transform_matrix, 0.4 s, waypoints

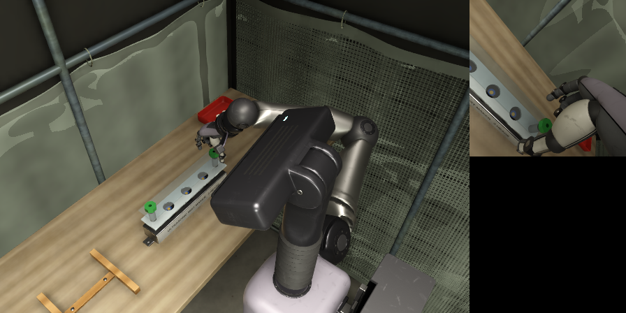R 445 -230 202, 0 0 -100, 100 0 0, 45, tips 13 0 104, 12 78 105, 5 36 62, -8 34 55. Base. Camera -101 347 977, 44 -55 -71, -79 -62 -1
matrix: 0.001 1.000 0.001 0.445 1.000 -0.001 -0.003 -0.230 -0.003 0.001 -1.000 0.202; gripper: 0.045; thumb: 0.013 0.000 0.104; index: 0.012 0.078 0.105; middle: 0.005 0.036 0.062; ring: -0.008 0.034 0.055
base: 0.000 0.000 0.000

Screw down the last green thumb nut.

done
